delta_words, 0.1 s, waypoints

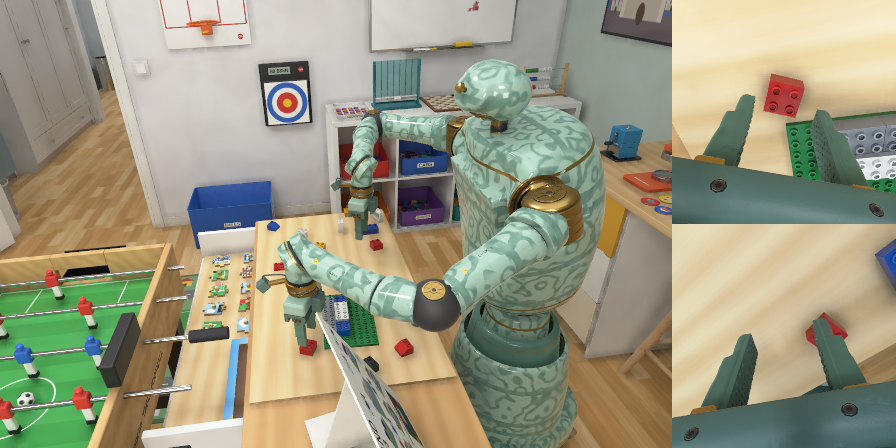R 46 695 1182, -1 100 -1, 32 1 95, 47. L -98 716 779, 0 100 0, 29 0 96, 48. Base. Camera 780, -2 49 87, 100 4 0

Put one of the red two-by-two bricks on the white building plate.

R right 12 away 55 tipaway 1 ccw 12 L right 1 near 1 ccw 1 B500501500
